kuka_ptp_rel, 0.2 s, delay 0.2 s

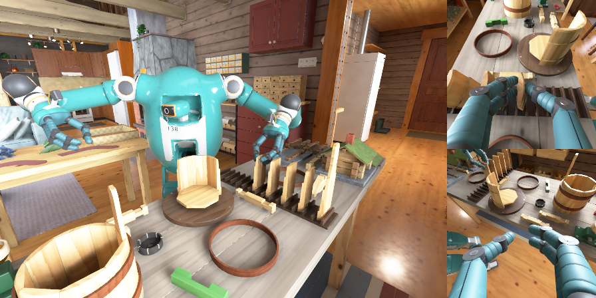R joints 20 79 2 113 115 -65 50, 427 -277 207, 31 70 -64, 91 -41 0, 23, tips 0 -20 146, 12 19 147, -12 20 147. L joints 17 58 4 120 -96 72 -113, 437 259 122, 42 -58 -69, -81 -58 -1, 10, tips 0 14 145, 12 -13 147, -12 -13 147. Torso joints 480. Base. Camera 1045 46 364, -94 14 -31, 15 99 -1

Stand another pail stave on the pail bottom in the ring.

R: GRIP(22.9)
L: GRIP(0.0)
L: SET_thumb({thumb_x 0.0, thumb_y -21.4, thumb_z -12.4})
L: SET_index({index_x 0.0, index_y 17.7, index_z -8.5})
L: SET_middle({middle_x 0.0, middle_y 17.6, middle_z -8.5})
